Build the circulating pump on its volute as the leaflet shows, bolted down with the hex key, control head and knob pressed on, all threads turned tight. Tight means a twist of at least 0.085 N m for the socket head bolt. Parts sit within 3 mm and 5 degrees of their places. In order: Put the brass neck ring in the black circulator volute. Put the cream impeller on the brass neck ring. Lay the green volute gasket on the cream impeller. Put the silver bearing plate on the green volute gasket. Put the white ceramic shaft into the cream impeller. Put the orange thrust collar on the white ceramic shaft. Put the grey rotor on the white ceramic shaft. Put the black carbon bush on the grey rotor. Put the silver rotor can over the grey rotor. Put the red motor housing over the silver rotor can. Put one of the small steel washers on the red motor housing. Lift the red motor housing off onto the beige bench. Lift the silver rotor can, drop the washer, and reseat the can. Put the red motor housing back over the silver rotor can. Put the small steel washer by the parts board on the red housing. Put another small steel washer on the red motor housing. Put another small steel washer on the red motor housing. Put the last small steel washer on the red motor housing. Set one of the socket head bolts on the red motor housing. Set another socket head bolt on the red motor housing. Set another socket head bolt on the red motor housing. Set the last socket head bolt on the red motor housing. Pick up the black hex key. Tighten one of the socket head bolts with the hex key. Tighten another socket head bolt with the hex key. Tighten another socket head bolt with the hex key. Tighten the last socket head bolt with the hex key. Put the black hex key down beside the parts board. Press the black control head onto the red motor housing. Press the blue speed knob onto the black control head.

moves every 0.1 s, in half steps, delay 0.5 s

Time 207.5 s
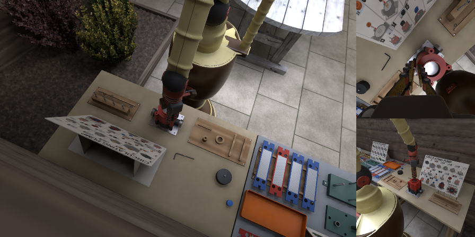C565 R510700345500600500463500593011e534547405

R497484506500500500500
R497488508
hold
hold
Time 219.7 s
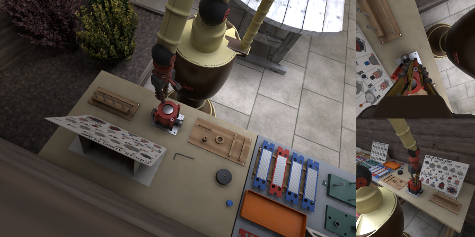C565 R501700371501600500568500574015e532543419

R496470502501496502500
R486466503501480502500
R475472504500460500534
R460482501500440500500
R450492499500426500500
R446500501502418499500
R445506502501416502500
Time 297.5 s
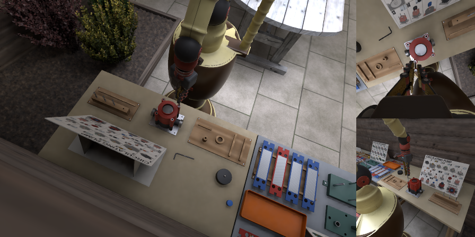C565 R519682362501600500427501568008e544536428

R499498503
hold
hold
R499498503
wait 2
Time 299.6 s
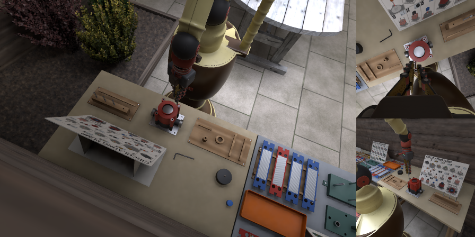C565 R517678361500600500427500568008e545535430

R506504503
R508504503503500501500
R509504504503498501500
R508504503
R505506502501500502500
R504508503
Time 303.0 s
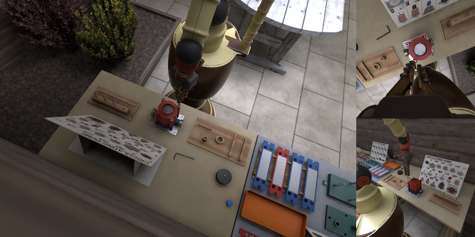C565 R519683362499600503426497568008e544536427

R500500509
R497500506
R496500505
R496500502
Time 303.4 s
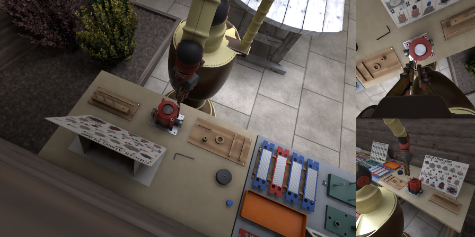C565 R519683361499600503426497568008e544536426

hold
hold
hold
hold
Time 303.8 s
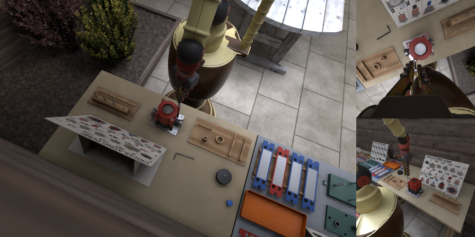C565 R520683362499600503426497568008e544536427

R498500501
R498504501
R498504501
R499502503
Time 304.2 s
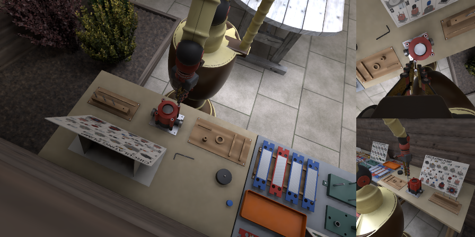C565 R519683362499600503426497568008e544536426

hold
hold
hold
R499510503
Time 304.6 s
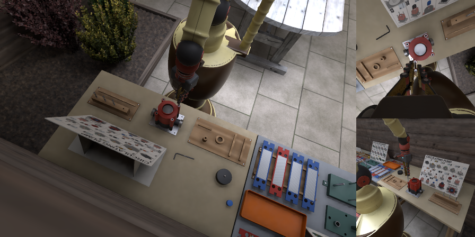C565 R519684362499600503426497568008e544536426

R498526501
R498542501
R498548501
R500546504
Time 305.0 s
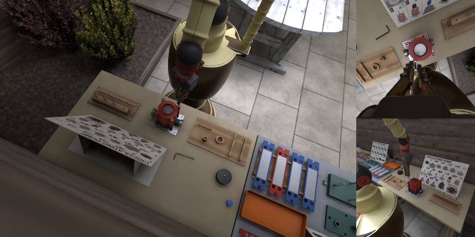C565 R519684362499600503426497568008e544536425

R500536504
R500526504
R499516503
R499508503
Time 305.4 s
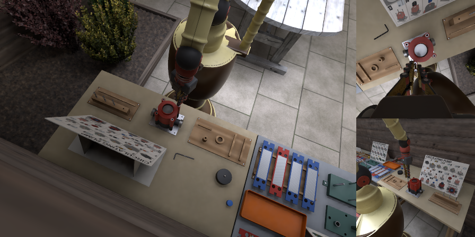C565 R519689362499600503426497568008e542538421

R499500503
hold
hold
hold
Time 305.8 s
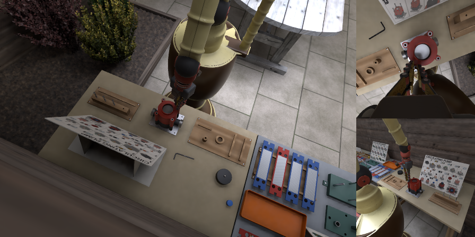C565 R519698362499600503426497568008e540542415

R499498503500500500510
R499498503500500500507
hold
R499496503
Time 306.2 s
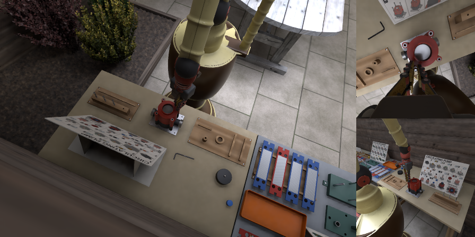C565 R519699362499600503426497568008e539542414

hold
hold
hold
hold
R499484503
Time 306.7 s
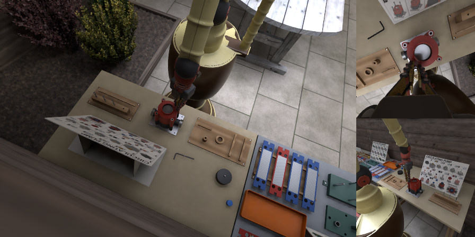C565 R519700362499600503426497568010e539542413

R495470503
R473462505498498501500
R448466509500494500508
R413476512499488498500
R388488511499486498500
R376500513500486500500
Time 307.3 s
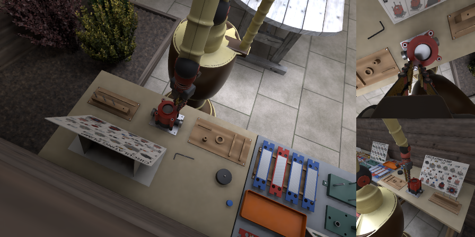C565 R519699362499600503426497568015e540542414

R375508516499484503500
R377512515499484503500
R377514515499484503500
R377520515499484503500
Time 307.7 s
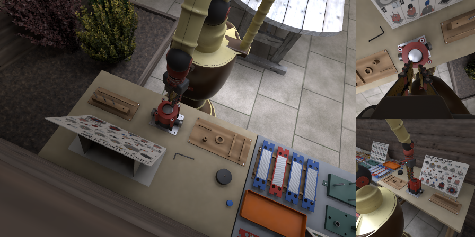C565 R510692363499600502423498564015e538540419

R379524514499484503500
R382528512499486503500
R388528511499486503500
R405528512499488503500
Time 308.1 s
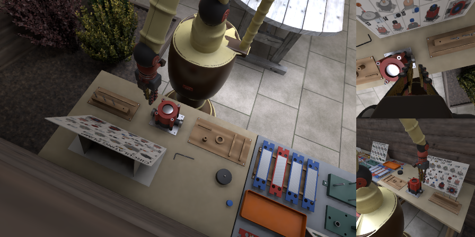C565 R484694365500600501417500555017e526543416

R426526510499490503500
R452520507
R472512503499496503500
R489504501
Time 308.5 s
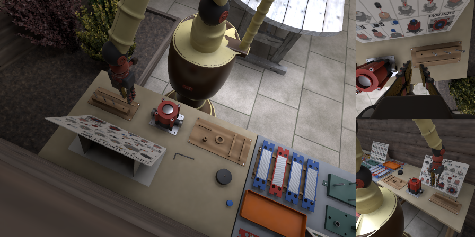C565 R459699368501600500411501546023e510549412

hold
R503498501501500502500
hold
hold
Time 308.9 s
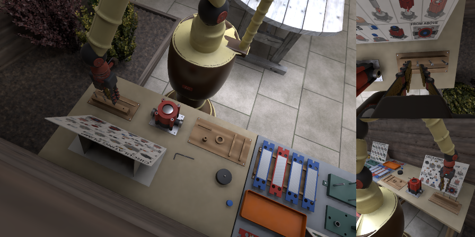C565 R442705370501600500408501539023e498556410

hold
hold
R504496500
R506494499
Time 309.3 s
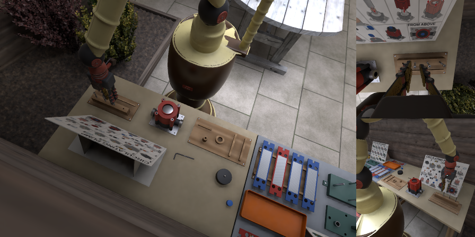C565 R440706370500600500408501539023e497557409

hold
R504496500
hold
hold
hold
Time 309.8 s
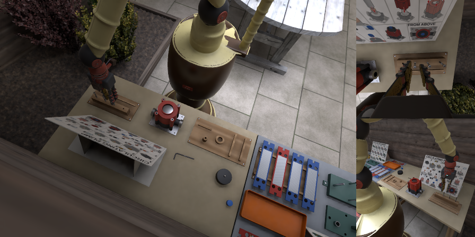C565 R441706370500600500408500538023e497557409

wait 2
R503510501
R502524499
R504530500
R503522501
R503510501
hold
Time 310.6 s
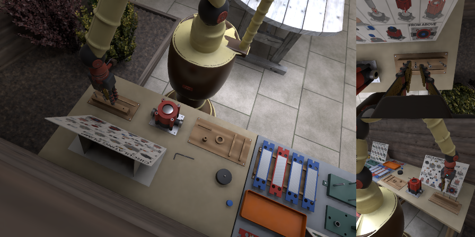C565 R441706369500600500408500539023e498557409

hold
R503496501501500502476
hold
hold
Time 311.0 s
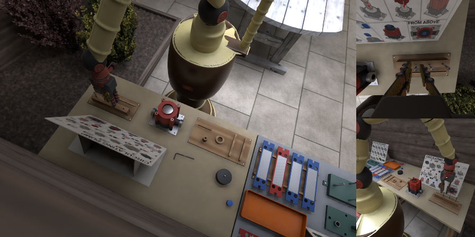C565 R441711369501600500408500539023e495560407

hold
hold
hold
hold
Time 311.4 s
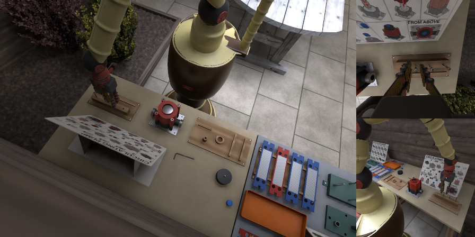C565 R441712369500600500408500539023e495560407

hold
hold
hold
hold
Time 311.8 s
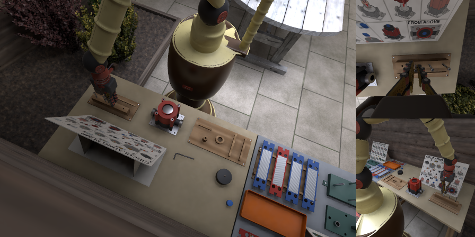C565 R441712369500600500408500539009e495560407

hold
R503480501
R503460501
R506432499
R517416498
R544408486
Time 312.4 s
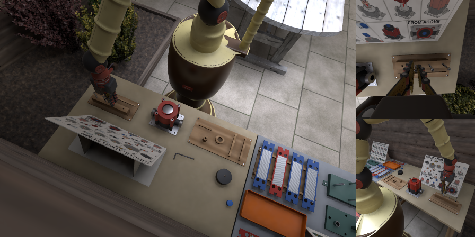C565 R441712369500600500408500539008e495560407

R576412473
R600424463
R612436459
R617448456
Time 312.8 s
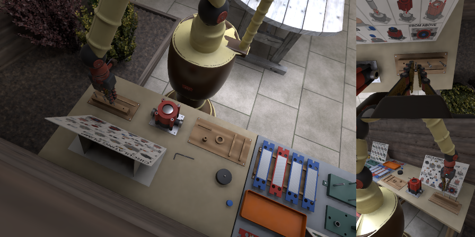C565 R442703369499600500408499539008e499556409

R619456455498500496500
R621464454
R621470454
R622478454
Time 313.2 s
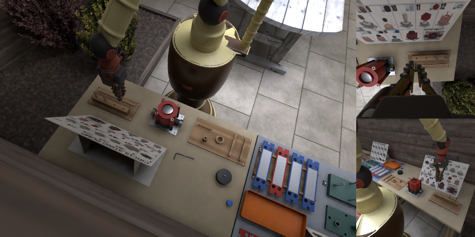C565 R458686363498600500408498539008e514546414

R621488454
R606500460
R585508469
R558512481
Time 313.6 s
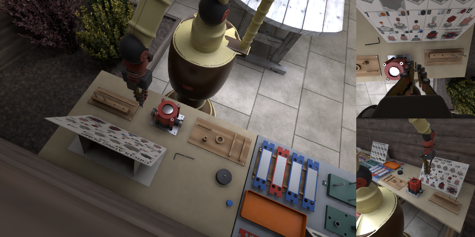C565 R482677353498600500408498539008e528540417

R533510489
R514506497
hold
hold
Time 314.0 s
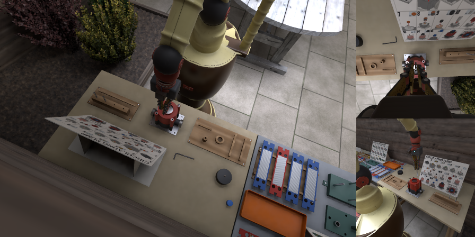C565 R505676344498600500408498538008e537538417

hold
hold
hold
R496498505
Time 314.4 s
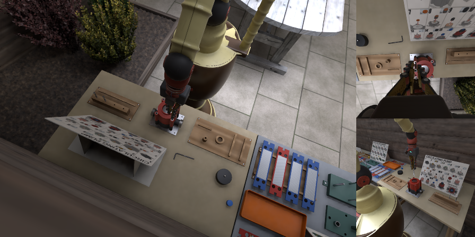C565 R511678342500600500408500538008e539538415

hold
hold
hold
hold
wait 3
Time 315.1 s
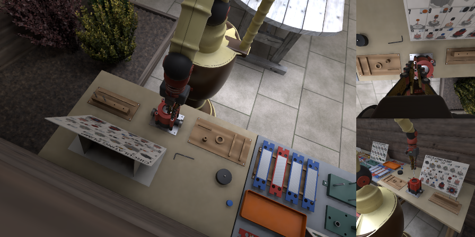C565 R511678342500600500408500538008e539539415

R499498503
R502502504
R503504505
R504506507
R504506507
R506506506
R503506505
R499508503
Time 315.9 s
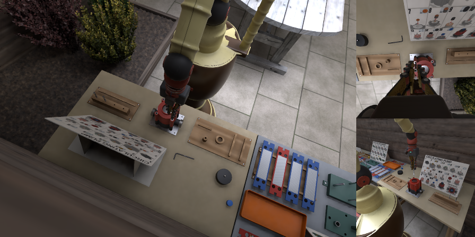C565 R511679342500600500408500539008e539539415

R499508503
R499508503
R499508503
R499508503
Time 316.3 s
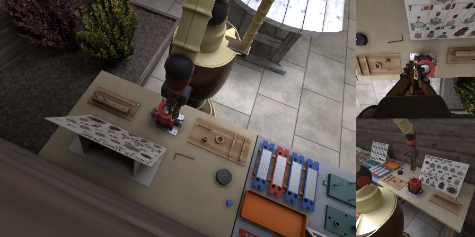C565 R512681343500600500408500538008e539539415

R499504503
hold
hold
hold
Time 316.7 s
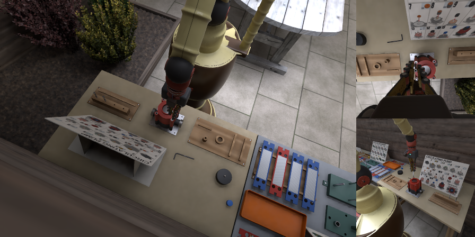C565 R512683343500600500408500538008e539540413

R498510501
R498526501
R499542503
R499546503
R499544503
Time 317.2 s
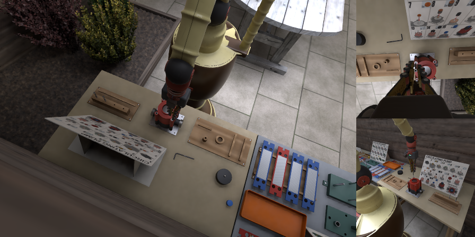C565 R513684343500600500408500538008e538540412

R499536503
R500528504
R499518503
R499506503
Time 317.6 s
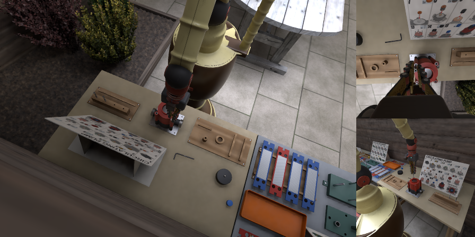C565 R512691343500600500408500539008e537542409

hold
hold
hold
R501496502499500498510
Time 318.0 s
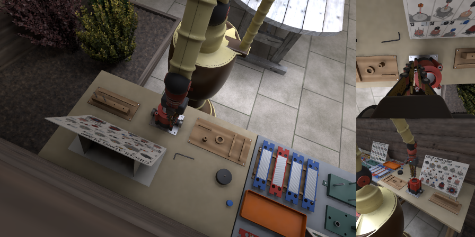C565 R512699343500600500408500538008e535546403

R501498502499500498507
hold
hold
hold
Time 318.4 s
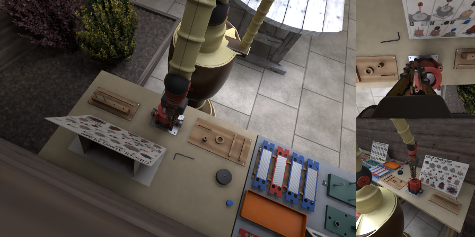C565 R512700343499600500408500538008e535546403

hold
hold
hold
R499480503
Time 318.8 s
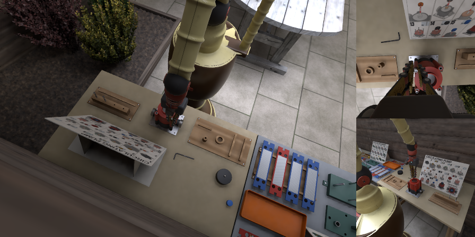C565 R512700343500600500408500538015e535546403

R494466506
R469462514
R440468527500500500508
R406482536
R384496545
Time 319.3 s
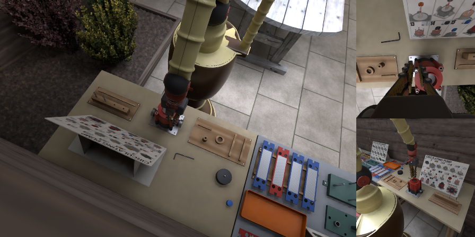C565 R512700343500600500408500538015e535546403

R375506550503500501500
R373510551
R374514548
R375518550
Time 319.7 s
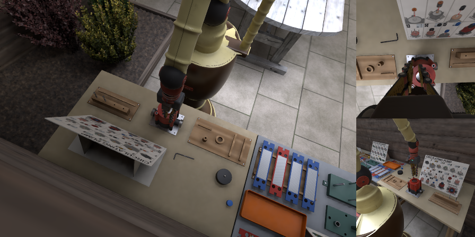C565 R507693345500600499408501538015e534544408

R375520550
R375522550
R377524549
R381526549
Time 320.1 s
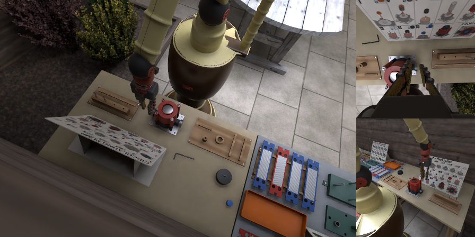C565 R482694354501600500408501538023e523545410

R396524543
R417522535
R444514523
R466508513
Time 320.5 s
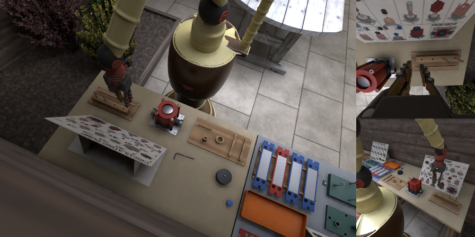C565 R456699364502600500408502538023e508551410

R487500505
hold
hold
R501498502501502502500
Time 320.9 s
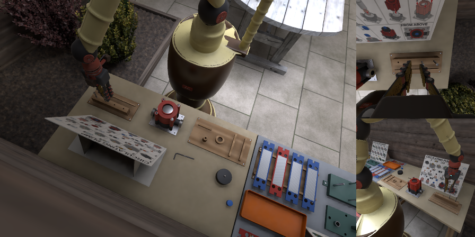C565 R434704373502600500408502538023e494558411

R501498502
hold
hold
hold
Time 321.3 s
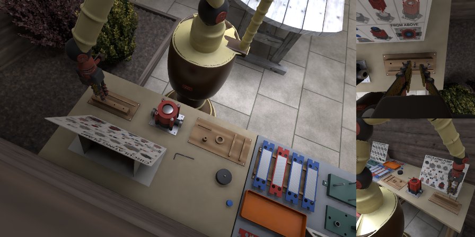C565 R429706375501600500408501538023e491560411

R504496500
R506494499
hold
hold
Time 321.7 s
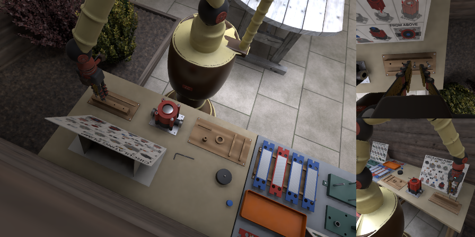C565 R429706375500600500408500539023e491560411

hold
hold
hold
hold
R504510500
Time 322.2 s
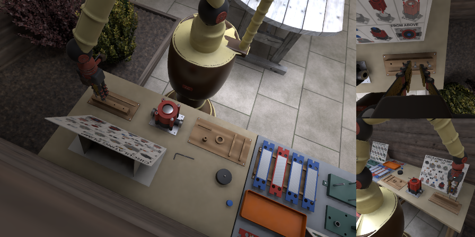C565 R429706374500600500408500539023e492560411

R504524500498498501500
R504530500
R502522499
R503510501
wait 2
R503496501500500500476
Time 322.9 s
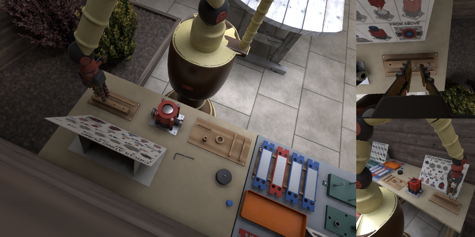C565 R430709374500600500408500538023e491561410

R503498501
hold
hold
hold
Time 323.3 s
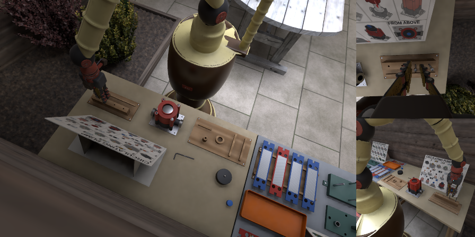C565 R430712374500600500408500538023e489563410

hold
hold
hold
hold
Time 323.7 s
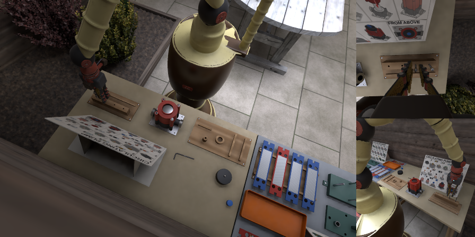C565 R430712374500600500408500538015e489563410

hold
hold
hold
R503480501
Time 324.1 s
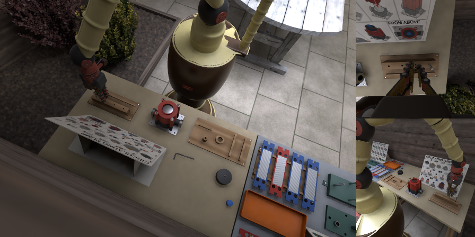C565 R430712374500600500408500538008e489563410

R503460501
R503440501
R511430499
R537428489500506500500
R568434480500510500500
R597442469502514499500
R613446465501516497500
